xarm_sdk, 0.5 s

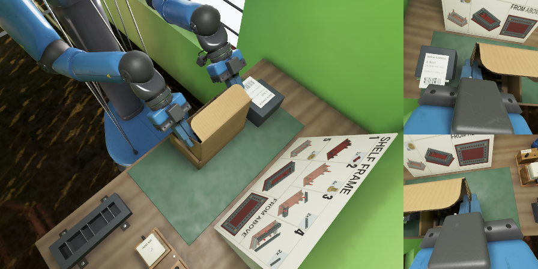R 585 -75 170, 71 4 -71, 7 -100 1, 6. L 583 127 170, 70 -3 -71, -5 -100 -1, 5. Base. Camera 786 -231 730, -31 31 -90, 69 72 1
right.set_servo_cartesian([584.9, -75.3, 169.8, 179.5, -44.9, 4.2])
right.set_gripper_position(54)
left.set_servo_cartesian([582.7, 126.9, 170.3, -179.4, -44.8, -3.2])
left.set_gripper_position(45)
base.move(0.0, 0.0, 0.0)

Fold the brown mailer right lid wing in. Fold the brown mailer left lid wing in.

right.set_servo_cartesian([553.0, -69.5, 146.9, 185.6, -67.1, -10.4])
right.set_gripper_position(0)
left.set_servo_cartesian([551.8, 120.8, 147.1, -185.1, -67.1, 11.0])
left.set_gripper_position(1)
base.move(-0.1, 0.0, 0.0)
